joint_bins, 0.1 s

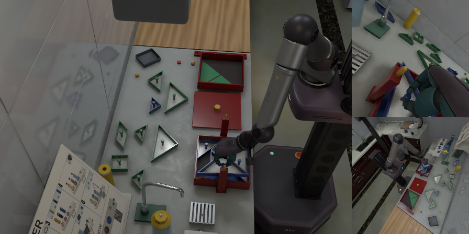R joints -51 44 8 108 -79 38 131, 399 348 96, 0 0 -100, 99 -11 0, 2, tips 15 35 124, 15 61 126, 7 45 63, -10 43 56, -22 42 51. Torso joints 744. Base. Camera 488 1201 1363, 7 -64 -76, -99 -10 0

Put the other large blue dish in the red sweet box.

127 130 127 127 128 128 132 0 128 128 128 128 128 128 128 128 128 128 128 128 128 128 128 128 128 128 128
